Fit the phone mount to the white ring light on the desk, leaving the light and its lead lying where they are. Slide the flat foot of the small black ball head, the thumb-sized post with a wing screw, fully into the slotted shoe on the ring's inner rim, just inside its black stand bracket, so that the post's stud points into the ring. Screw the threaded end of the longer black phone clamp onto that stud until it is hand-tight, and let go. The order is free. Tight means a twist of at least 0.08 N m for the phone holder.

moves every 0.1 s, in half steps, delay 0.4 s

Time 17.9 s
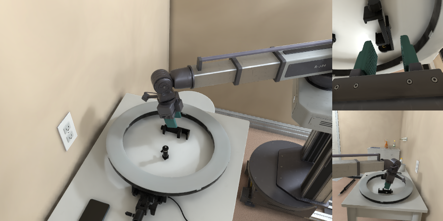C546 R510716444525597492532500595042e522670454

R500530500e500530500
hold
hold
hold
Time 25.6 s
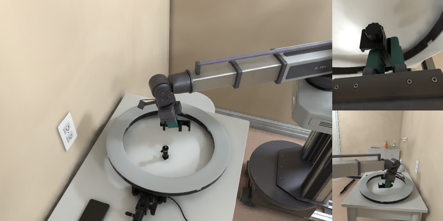C546 R509717442526597498507500600014e520670449

R483508493499498536500
R479506492498496544500
R477500492497496550500
R477494492499496553500
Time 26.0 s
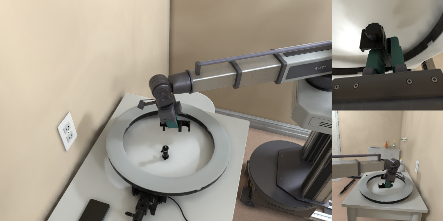C546 R508718442521598498507500600014e523670449

R477486492499498551500
R477478492499498551500
R477470492499498551500
R479464492501496551500
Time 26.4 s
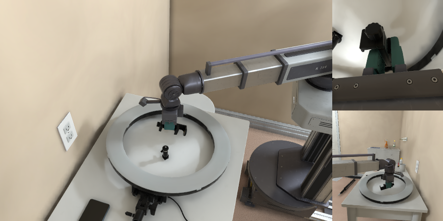C546 R504718440490599497504504600014e534670449

R479458492501496551500
R479452492501498551500
R479446492501498551500
R479440492501498551500
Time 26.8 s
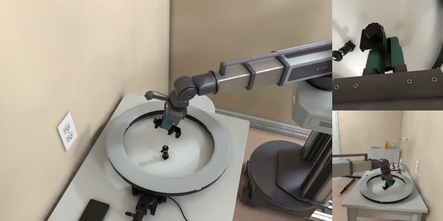C546 R499714438457590496501505600014e545670448

R481434492501498551500
R481430492501498551500
R481426492503498551500
R483426491501498549500
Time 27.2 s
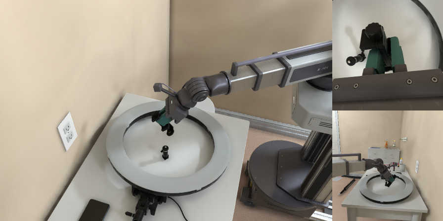C546 R495704437428570496497504600014e554670448

R487438492501498541500
R491456494501500529500
R494476497
R498490498499500506500
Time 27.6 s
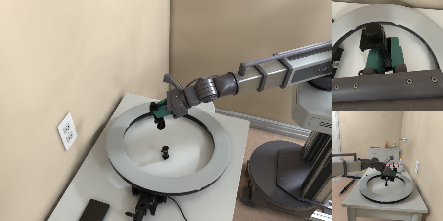C546 R491690435409541495495501600014e558670447

hold
hold
hold
R500504500
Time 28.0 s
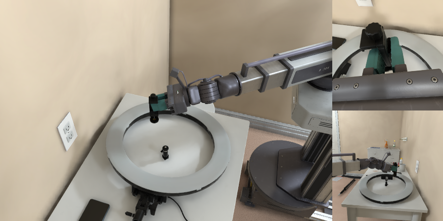C546 R489682434403526495495500600014e559670446

R500514500e500514500
R500528500e500528500
R500542500e500540500
R500554500e500546500
R500560500e498548500
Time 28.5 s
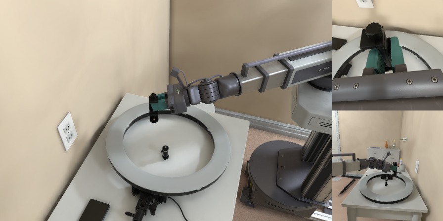C546 R489683434403525495495500600014e559671446

R500558500e498548500
R500556500e500546500
R500552500e500546500
R500552500e500546500
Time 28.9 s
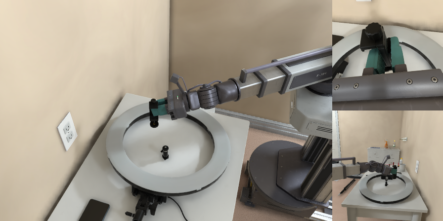C546 R489692434404526495495500600014e559680446

R500550500e500546500
R500552500e500546500
R500552500e500546500
R500544500e502546500
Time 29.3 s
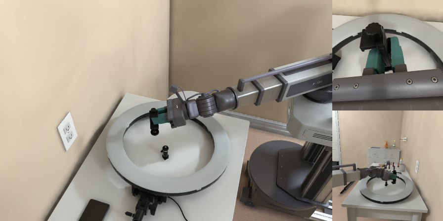C546 R489702434404527495495500600014e559690446

R500532500e502538500
hold
hold
hold
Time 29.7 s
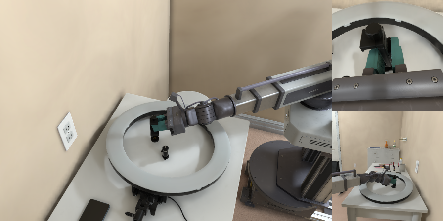C546 R489712434404527495495500600014e559700446

R500500500500500500540
R500500500500500500540
R500500500500500500540
R500500500500500500540
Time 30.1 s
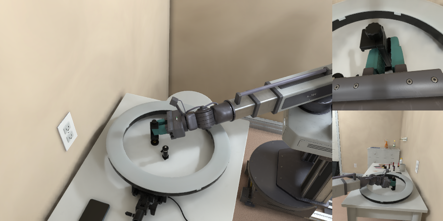C546 R489715434403525495495500600014e559702446

R500500500500500500540
R500500500500500500540
R500500500500500500539
hold
hold
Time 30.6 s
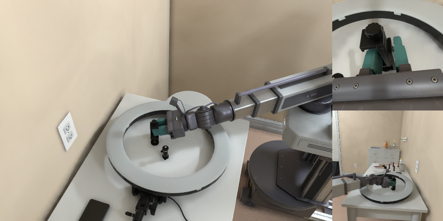C546 R489715434403525495495500600031e559702446

hold
hold
hold
hold
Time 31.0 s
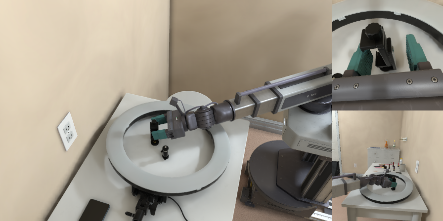C546 R489715434403525495495500600067e559702446

hold
R500498500
R500490500e500492500
R500478500e500478500
R500466500e500466500
R500456500e502460500
R500446500e502454500
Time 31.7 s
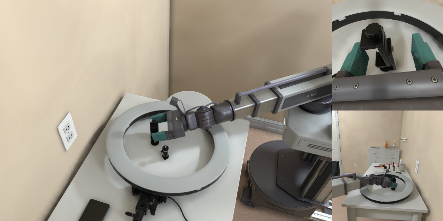C546 R489714434403525495495500600075e559702446

R500440500e502452500
R500442500e502454500
R500444500e502454500
R500446500e502454500
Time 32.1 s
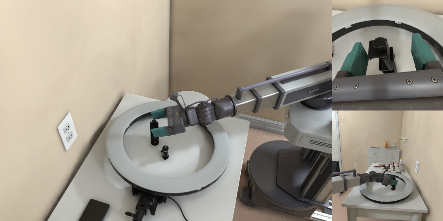C546 R489705434403525495495500600075e559693446

R500448500e500454500
R500446500e500454500
R500448500e500454500
R500450500e500454500
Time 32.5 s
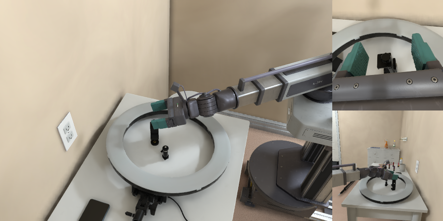C546 R489695434403523495495500600075e559683446

R500448500e500454500
R500446500e500454500
R500446500e500454500
R500448500e500454500
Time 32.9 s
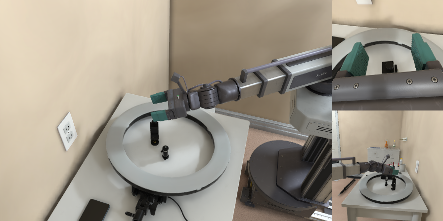C546 R489685434403524495495500600075e559673446

R500448500e500454500
R500448500e500454500
R500454500e500454500
R500466500e498460500
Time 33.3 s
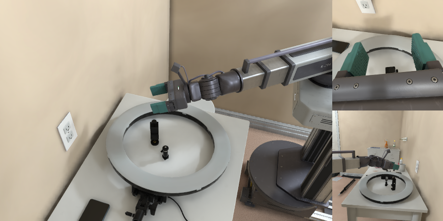C546 R489675434403524495495500600075e559663446

R500480500e500476500
hold
R500500500
hold
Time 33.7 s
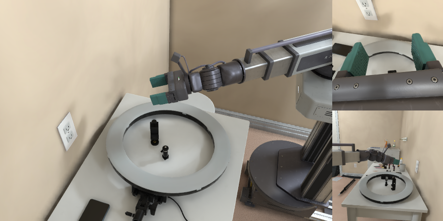C546 R489666434403525495495500600075e559654446

hold
R500520500486504487493
R498542498472510473500
R498562498459518460500
R499572496452524451500
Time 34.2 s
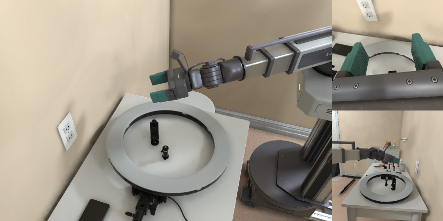C546 R489665434403525495495500600075e559653446

R501578496451530446500
R501576496451536444500
R501570496455542445500
R503564496459546444500
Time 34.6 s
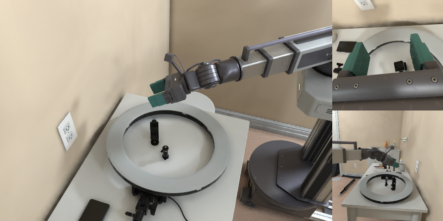C546 R489676434412548496510526596068e555653445

R503558496465548445500
R503550496469552446500
R503542496475554447500
R505534495479558445500
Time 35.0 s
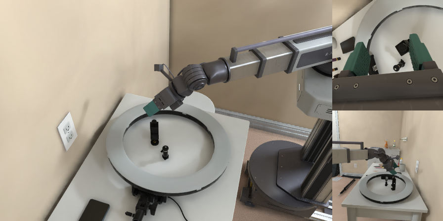C546 R489690433436577497549544575068e544653443

R505526497485558447500
R505518497489558449500
R502510498495548458500
R502504498499532471500
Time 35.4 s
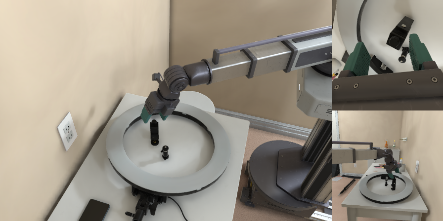C546 R490699432469595499587529541068e529653441

R500500500501516486500
hold
hold
R500500500
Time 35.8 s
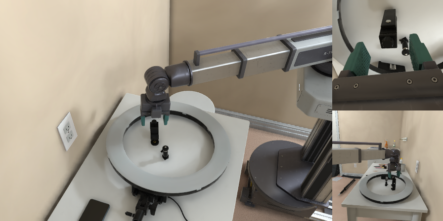C546 R491702431498600500600502508068e516653439

hold
R500504500
R500518500e500518500
R500532500e500532500
R500540500e500540500
R500534500e500534500
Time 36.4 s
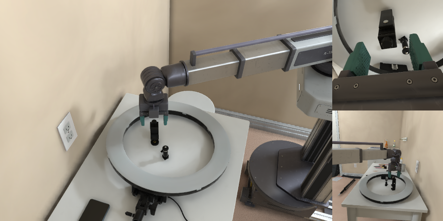C546 R491702431500600500600500505068e515653439

hold
hold
hold
hold
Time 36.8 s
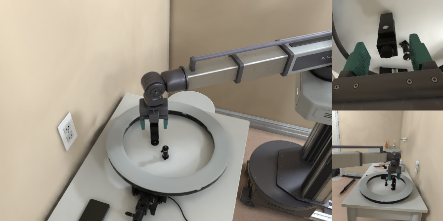C546 R491709431500600500600500505068e515660439

hold
R500500500500500500460
R500500500500500500460
R500500500500500500460
hold
R500500500500500500460
R500500500500500500460
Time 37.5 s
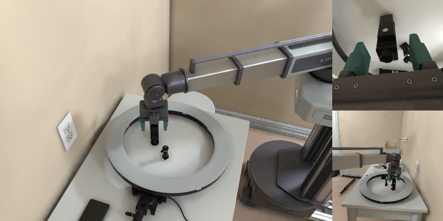C546 R491709431500600500600500505068e515660439

R500500500500500500460
R500500500500500500465
hold
hold
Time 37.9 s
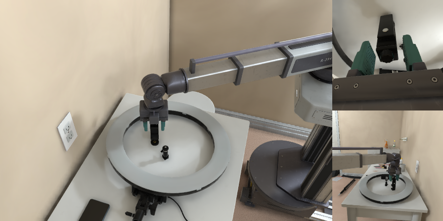C546 R491709431500600500600500505040e515660439

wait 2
R500496500
R500484500e498484500
R500466500e498468500
R500450500e498456498
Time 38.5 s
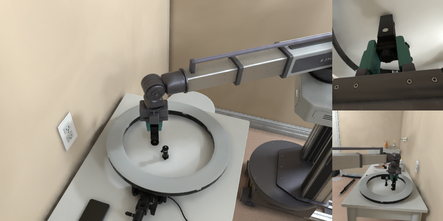C546 R491709431500600500600500505030e515660439

R500440500e498452498
R500440500e500452498
R500442500e500454500
R500450500e498454500
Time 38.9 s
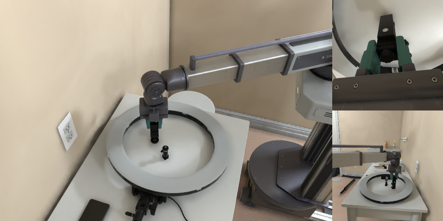C546 R491703431500600500600500505030e515655439

R500466500e498468500
hold
hold
R500504498500504500500
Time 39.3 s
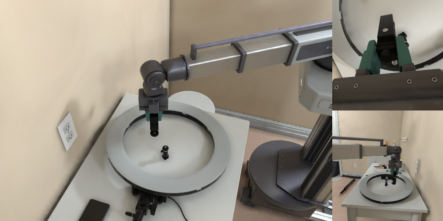C546 R491693431500600500600500505030e515644439

R509502485500524500500
R518500471500548500500
R528498456500570500500
R534500449500586500500
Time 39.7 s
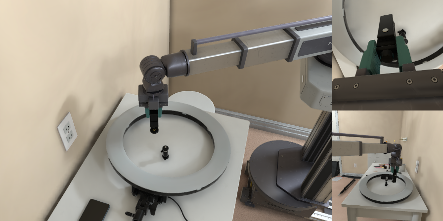C546 R491692431500600500600500504030e515643439

R537500444498596500500
R534500445498594500500
R526498456498576498500
R518498471500550498500
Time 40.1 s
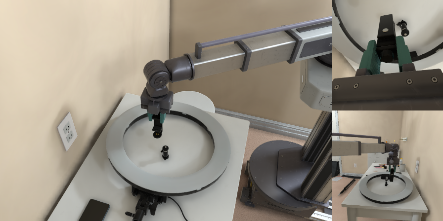C546 R496692423500600500591501459029e520643432

R509500485500526500500
hold
hold
hold
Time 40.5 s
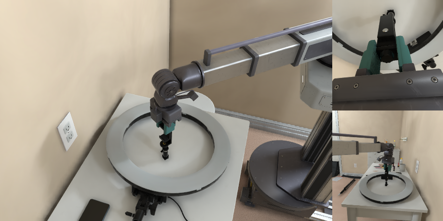C546 R502692414500600500557500418030e524643425

R500504500
R500512500e500512500
R500516500e500516500
R500512500e500512500
R500506500500502500500
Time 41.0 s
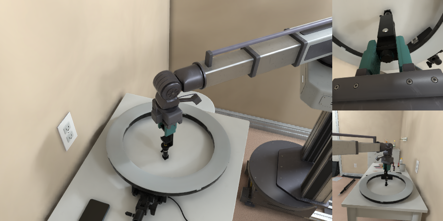C546 R502692414500600500554500416030e525643424

R498506500
hold
hold
R498506498501526496500
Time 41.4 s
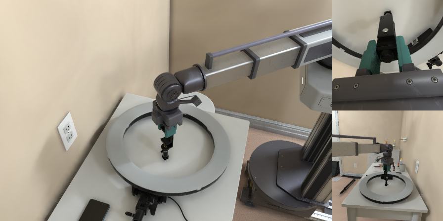C546 R503693414499600500554500416030e525645424

R498506498501554496500
R499506496501580496500
R499506496499596496500
R497506493499602496500
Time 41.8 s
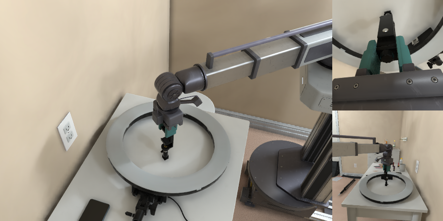C546 R503693414499600499548500412030e525645424

R497506493499604496500
R497504493499604496500
R495504493498604498500
R495504495498604498500
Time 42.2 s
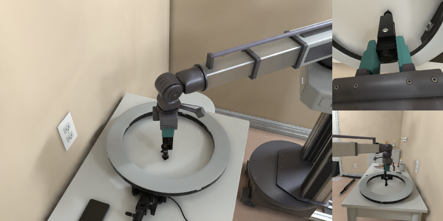C546 R503693413499600499487499401030e525645424

R495504495496604497500
R495504495496602497500
R493504495496604497500
R492504497496604497500
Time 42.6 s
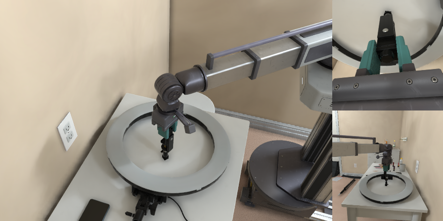C546 R503693412499600499424498435030e525645423

R492504497496604499500
R492504497496604499500
R492504499496600499500
R494504499496586499500
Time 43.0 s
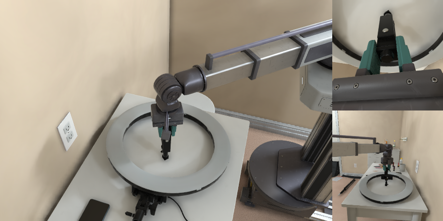C546 R502693412499600499400499503030e524645423

R494504499498566502500
R496504497498538502500
R496504497
hold
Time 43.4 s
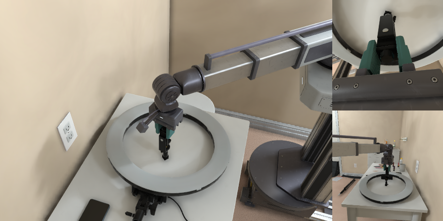C546 R501694412499600499424499565030e524645423

hold
R496502497
R496498497
R496494497
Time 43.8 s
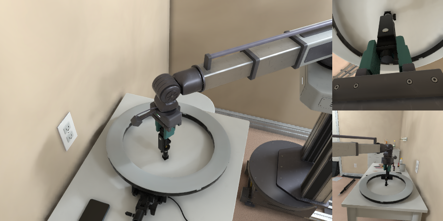C546 R501694412499600499436499577030e524645423

hold
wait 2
R500500498500496500500
R502500498502470498500
R502500498505438497500
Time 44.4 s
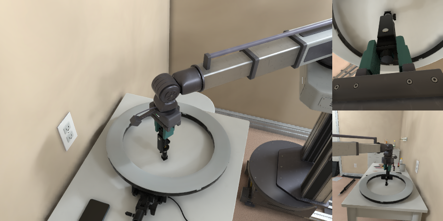C546 R500693412498600499436500577030e524644423

R502500498503410496500
R504500499502392498500
R506500501500382500500
R506500501500378500500
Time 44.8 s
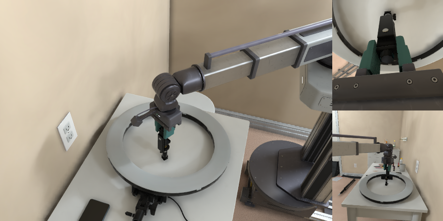C546 R501693412499600499426499567030e524644423

R504500501500380500500
R504500503500382500500
R504500503500378500500
R503500505502380500500
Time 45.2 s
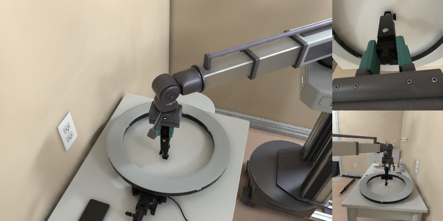C546 R502693412500600500400500496030e524644423

R503500505502380500500
R501500504500378500500
R499500506500378498500
R499500506502380500500
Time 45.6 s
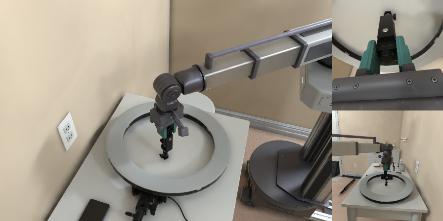C546 R502693412500600500438499422030e525644423

R497500504500382500500
R497500504500380500500
R495500503500380500500
R495500503500380500500
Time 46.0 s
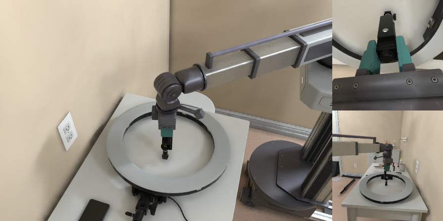C546 R502693413500600500519500402030e525644424

R496500501500378500500
R496500499500378500500
R496500499500380502500
R494500499500380502500
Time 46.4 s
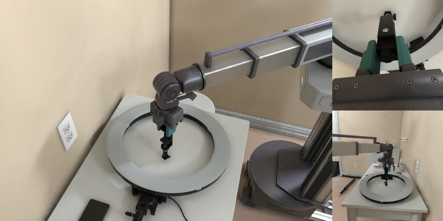C546 R502693414500600500587500450030e524644425

R496500497500380500500
R497500495502380500500
R497500495500378500500
R499500496500384500500
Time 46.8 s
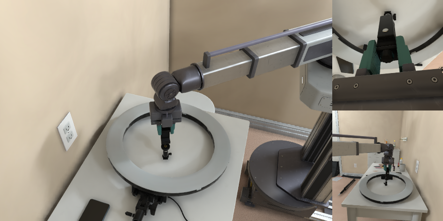C546 R501693414500600499594500534030e523644425

R501500496500400500500
R501500496500426502500
R500500498500458500500
hold
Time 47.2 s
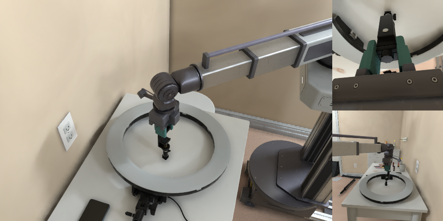C546 R500693413501600500535500594030e522644424

hold
hold
R500502500
R500506500
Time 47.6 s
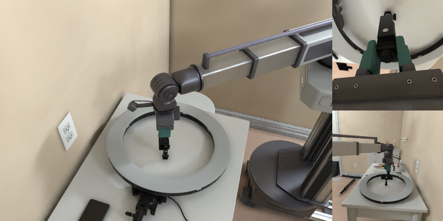C546 R500693412500600500490500600030e523644423

R500510500
hold
R498504500500498500500
hold
hold
